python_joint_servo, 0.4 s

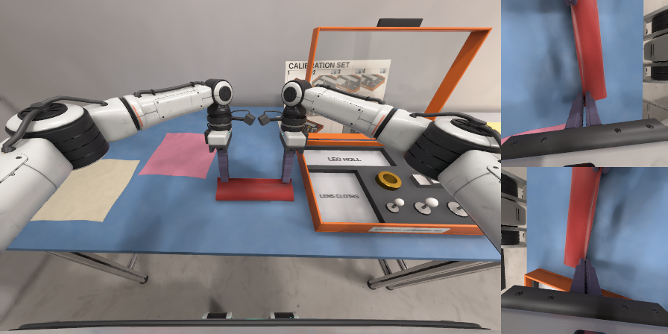R joints 82 18 -85 64 96 -101 -43, 493 -117 34, -31 1 -95, 95 -1 -31, 2. L joints 87 12 -94 58 102 -97 -44, 498 85 35, -31 1 -95, -95 2 31, 7. Torso joints 343. Base. Head 0 48. Camera 149 0 470, 67 0 -74, 0 -100 0
right.servo_j([1.434, 0.315, -1.483, 1.111, 1.669, -1.769, -0.742])
right.gripper.move(0.002)
left.servo_j([1.517, 0.210, -1.639, 1.019, 1.788, -1.695, -0.775])
left.gripper.move(0.007)
torso.move(0.343)
base.move(0.000, 0.000, 0.000)
head.move(-0.001, 0.837)

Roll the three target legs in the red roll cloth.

right.servo_j([1.439, 0.334, -1.484, 1.158, 1.630, -1.728, -0.723])
right.gripper.move(0.027)
left.servo_j([1.524, 0.223, -1.640, 1.051, 1.754, -1.656, -0.761])
left.gripper.move(0.027)
